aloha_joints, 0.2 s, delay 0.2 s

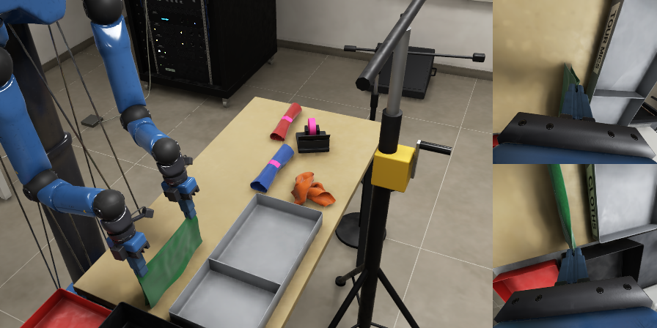R joints 9 0 110 2 -99 82, 471 -269 142, 21 0 -98, 98 0 21, 2. L joints -35 11 97 -7 -98 -56, 471 -25 142, 21 0 -98, 98 0 21, 2. Torso joints 843. Base. Camera 1189 -912 1165, -40 69 -60, 89 46 -6
[-0.611, 0.193, 1.690, -0.123, -1.707, -0.986, 0.03, 0.152, 0.003, 1.927, 0.031, -1.721, 1.428, 0.03, 0.843, 0.000, 0.000, 0.000]

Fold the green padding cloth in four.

[-0.596, 0.226, 1.681, -0.138, -1.703, -1.011, 0.01, 0.147, 0.039, 1.923, 0.034, -1.722, 1.442, 0.01, 0.843, 0.000, 0.000, 0.000]
